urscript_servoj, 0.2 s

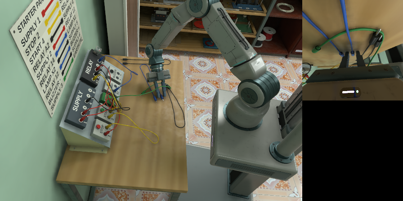R joints 39 55 12 102 14 64 -159, 421 -117 816, -34 62 -71, -88 -48 0, 21. Torso joints 534. Base. Camera 366 653 1692, 9 -63 -77, -98 -20 6
servoj([0.6822, 0.9522, 0.2028, 1.7829, 0.2437, 1.1144, -2.7671])
rq_move(205)
set_torso([0.534])
set_base([0.000, 0.000, 0.0000])

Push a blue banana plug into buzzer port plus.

servoj([0.6824, 0.9529, 0.2028, 1.7820, 0.2436, 1.1151, -2.7671])
rq_move(247)
set_base([0.000, 0.000, -0.0001])
